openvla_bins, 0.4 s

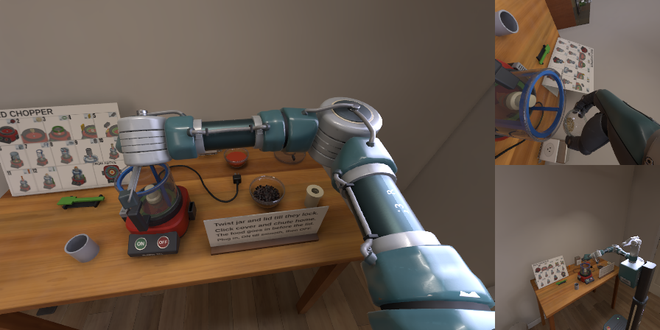R -245 -35 504, 8 7 99, -96 -25 10, 41, tips 15 16 124, 24 71 125, 5 71 125, -10 43 56, -22 42 51. Base. Camera 559, 0 -74 -67

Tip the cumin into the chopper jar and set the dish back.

127 133 124 191 133 123 68 128 128 128 128 128 128 128 128 128 128 128 128 128 128 128 128 128 128
